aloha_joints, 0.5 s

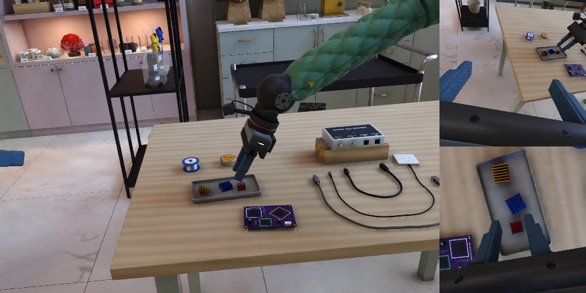R joints -46 132 36 114 -76 37 11, 773 -254 54, 34 29 -89, 65 -76 0, 33. L joints 64 41 -29 96 -82 76 -26, 868 222 281, 34 -82 -46, -93 -37 -2, 110. Torso joints 463. Camera 304 367 485, 58 -69 -42, -78 -62 -7
[1.113, 0.714, -0.501, 1.672, -1.435, 1.323, -0.447, 1.00, -0.802, 2.306, 0.637, 1.994, -1.318, 0.653, 0.198, 0.30, 0.463]

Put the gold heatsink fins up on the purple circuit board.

[1.112, 0.716, -0.500, 1.675, -1.435, 1.323, -0.446, 1.00, -0.886, 2.422, 0.715, 1.879, -1.282, 0.612, 0.216, 0.39, 0.463]
